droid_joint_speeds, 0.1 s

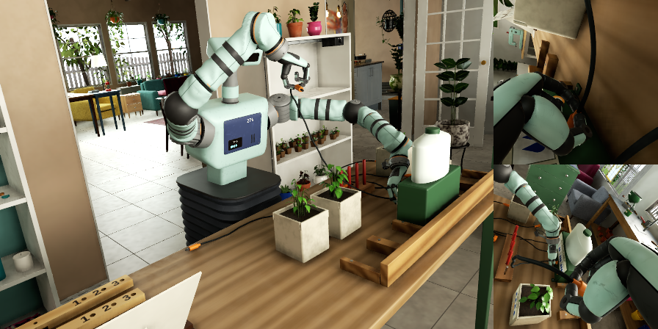R joints 109 59 -47 79 150 -108 38, 494 -110 440, -14 13 -98, 54 84 4, 0, tips 14 28 91, 16 43 92, 6 38 53. L joints 80 55 -80 70 133 -42 -72, 654 188 38, 44 1 -90, -5 100 -1, 0, tips 17 -32 89, 18 -47 92, 5 -38 53. Torso joints 206. Base. Camera 1219 -927 564, -73 62 -29, 66 74 -9

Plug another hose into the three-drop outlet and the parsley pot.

[0.00, 0.00, 0.00, 0.00, 0.00, 0.00, 0.00, 1.00, 0.000, 0.000, 0.000, 0.000, 0.000, 0.000, 0.000, 0.000, 0.000, -0.01, -0.01, -0.01, 0.01, -0.03, 0.03, 0.01, 1.00, 0.000, 0.000, 0.000, 0.000, 0.000, 0.000, 0.000, 0.000, 0.000, 0.000, 0.000, 0.000, 0.00]
